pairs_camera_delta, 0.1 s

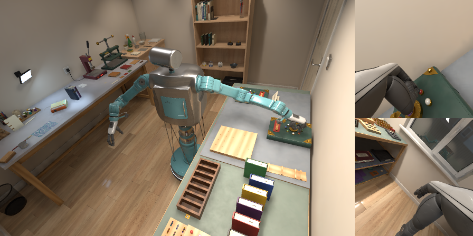R -433 149 1325, 15 76 63, -37 64 -68, 96, tips 15 -12 123, 21 106 124, 4 106 125. L 790 83 1189, 38 76 52, -86 9 50, 0, tips 21 -44 80, 17 -48 125, 6 -43 75. Base. Camera 1014, -15 -76 -63

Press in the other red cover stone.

R: position x=+0 y=+0 z=+0 | L: position x=+1 y=+14 z=+12 rotation rx=+0.1 ry=-0.2 rz=+0.1 thumb thumb_x=+0 thumb_y=+0 thumb_z=+0 index index_x=+0 index_y=+0 index_z=+0 middle middle_x=+0 middle_y=+0 middle_z=+0 | base forward=+0 left=+0 turn_left=+0.0
